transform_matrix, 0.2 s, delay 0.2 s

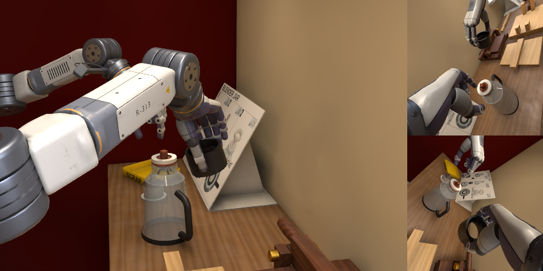R 555 -409 258, 29 -11 -95, 71 70 13, 63, tips 16 9 125, 21 87 125, 4 87 126, -13 79 122, -28 82 109. L 597 -171 242, 9 -12 -99, -31 94 -14, 30, tips 15 -15 124, 16 -76 126, 6 -43 74, -10 -40 66, -21 -39 59. Base. Camera 12 -1028 541, 63 72 -29, 75 -66 -2
right matrix: -0.648 0.705 0.288 0.555 0.710 0.696 -0.109 -0.409 -0.277 0.134 -0.952 0.258; gripper: 0.063; thumb: 0.016 0.009 0.125; index: 0.021 0.087 0.125; middle: 0.004 0.087 0.126; ring: -0.013 0.079 0.122; little: -0.028 0.082 0.109
left matrix: -0.945 -0.314 0.091 0.597 -0.324 0.938 -0.121 -0.171 -0.047 -0.144 -0.988 0.242; gripper: 0.030; thumb: 0.015 -0.015 0.124; index: 0.016 -0.076 0.126; middle: 0.006 -0.043 0.074; ring: -0.010 -0.040 0.066; little: -0.021 -0.039 0.059
base: 0.000 0.000 0.000

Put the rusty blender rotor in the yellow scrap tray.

right matrix: -0.649 0.704 0.287 0.555 0.709 0.697 -0.108 -0.409 -0.276 0.133 -0.952 0.258; gripper: 0.048; thumb: 0.018 0.051 0.114; index: 0.020 0.062 0.123; middle: 0.006 0.071 0.123; ring: -0.013 0.077 0.122
left matrix: -0.940 0.067 0.335 0.602 0.058 0.998 -0.037 -0.212 -0.336 -0.015 -0.942 0.242; gripper: 0.022; thumb: 0.015 -0.019 0.124; index: 0.015 -0.073 0.125
